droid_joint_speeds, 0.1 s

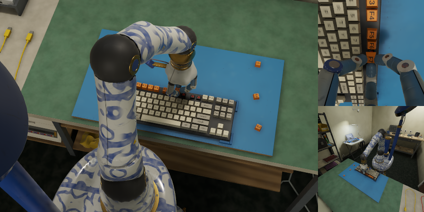R joints -17 18 -32 124 15 42 6, 417 -66 924, 0 0 -100, 87 -50 -1, 8, tips 0 -16 147, 13 7 147, -4 3 145. Torso joints 524. Base. Camera -254 -189 2132, 44 13 -89, 22 -97 -3

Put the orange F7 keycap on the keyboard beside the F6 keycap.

[0.01, 0.02, 0.01, 0.01, 0.02, -0.03, -0.02, 1.00, 0.000, 0.000, 0.000, 0.000, 0.000, 0.000, 0.000, 0.000, 0.000, 0.000, 0.000, 0.000, 0.00]
